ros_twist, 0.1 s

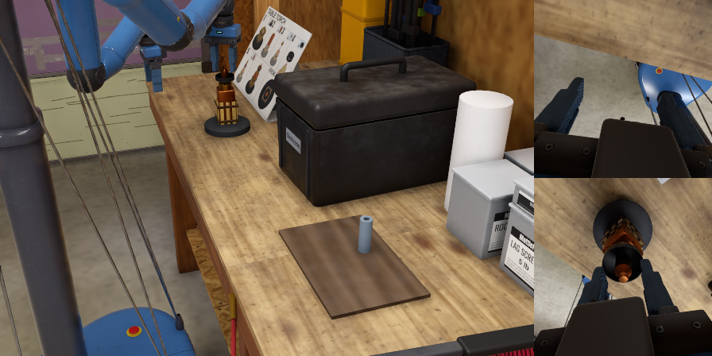R 459 254 197, 0 0 -100, 78 -63 0, 44. L 281 422 121, 1 1 -100, 0 -100 -1, 94. Base. Camera -49 -1381 728, 32 82 -47, 93 -37 -1

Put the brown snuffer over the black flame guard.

right_twist: {linear: {x: -0.065, y: -0.081, z: 0.125}, angular: {x: 0.10, y: -0.08, z: 0.00}}
right_gripper: {position: 0.056}
left_twist: {linear: {x: 0.000, y: 0.000, z: 0.000}, angular: {x: 0.00, y: 0.00, z: 0.00}}
left_gripper: {position: 0.094}
cmd_vel: {linear: {x: 0.000, y: 0.000}, angular: {z: 0.00}}
